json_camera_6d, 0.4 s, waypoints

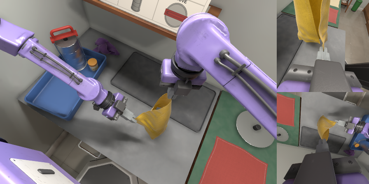R 96 3 465, -5 45 89, -100 -8 -1, 1. L -20 110 658, 70 57 43, -40 81 -43, 2. Base. Camera 798, 4 -45 -89
{"right": {"position": [0.096, 0.003, 0.465], "rotation": [-0.066, 0.890, -0.452, -0.997, -0.080, -0.011], "gripper": 0.001}, "left": {"position": [-0.020, 0.110, 0.658], "rotation": [0.588, -0.131, -0.798, -0.398, 0.812, -0.426], "gripper": 0.002}, "base": [0.000, 0.000, 0.000]}

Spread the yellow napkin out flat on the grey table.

{"right": {"position": [0.107, 0.001, 0.466], "rotation": [-0.383, 0.818, -0.430, -0.923, -0.361, 0.134], "gripper": 0.000}, "left": {"position": [-0.037, 0.081, 0.652], "rotation": [0.665, -0.060, -0.744, -0.405, 0.808, -0.427], "gripper": 0.000}, "base": [0.000, 0.000, 0.000]}
